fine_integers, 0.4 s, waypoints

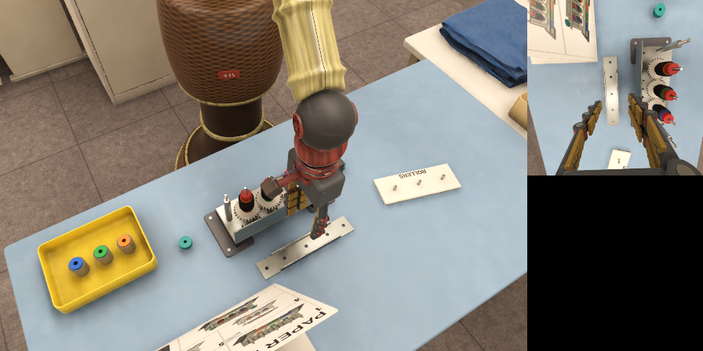R 730 118 119, -1 -1 -100, -92 -40 1, 54. Base. Camera 1100 -4 817, -56 6 -82, 12 99 0
72954,11847,11865,26202,-17096,-80,5428,0,0,0

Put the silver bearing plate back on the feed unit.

73561,12706,2814,26296,-17154,32,5428,-3,0,2
